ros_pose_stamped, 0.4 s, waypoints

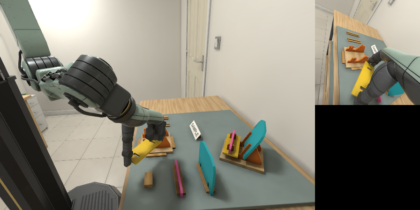R 422 -333 953, 0 0 -100, 81 58 0, 112, tips 19 -10 148, 30 121 150, 8 121 150, -13 52 68. Camera 381 -684 1241, 22 89 -41, 96 -27 -6
pose: {position: {x: 0.4216, y: -0.3325, z: 0.9532}, orientation: {x: -0.456, y: -0.890, z: 0.001, w: 0.002}}
gripper: {position: 0.1116}
thumb: {thumb_x: 0.0193, thumb_y: -0.0098, thumb_z: 0.1482}
index: {index_x: 0.0302, index_y: 0.1213, index_z: 0.1503}
middle: {middle_x: 0.0083, middle_y: 0.1206, middle_z: 0.1496}
ring: {ring_x: -0.0133, ring_y: 0.0516, ring_z: 0.0680}

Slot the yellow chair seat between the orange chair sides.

pose: {position: {x: 0.4285, y: -0.3054, z: 0.9530}, orientation: {x: -0.669, y: -0.744, z: -0.003, w: -0.004}}
gripper: {position: 0.0968}
thumb: {thumb_x: 0.0193, thumb_y: 0.0102, thumb_z: 0.1514}
index: {index_x: 0.0304, index_y: 0.1132, index_z: 0.1525}
middle: {middle_x: 0.0078, middle_y: 0.1101, middle_z: 0.1507}
ring: {ring_x: -0.0133, ring_y: 0.0517, ring_z: 0.0680}
